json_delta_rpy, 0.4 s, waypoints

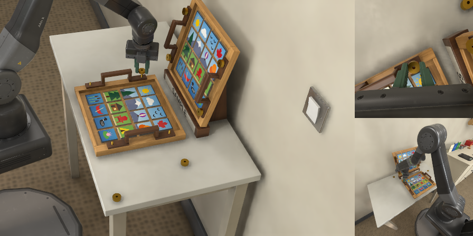R 572 25 889, 9 14 -99, 83 -56 0, 23. Base. Camera -175 -1270 2019, 43 60 -67, 85 -52 8

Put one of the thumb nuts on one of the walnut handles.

{"arm": {"position": {"x": 0.3, "y": -0.2, "z": -3.9}, "grip": 0.12}, "base": {"forward": 0.0, "left": -0.1, "turn_left": 0.0}}
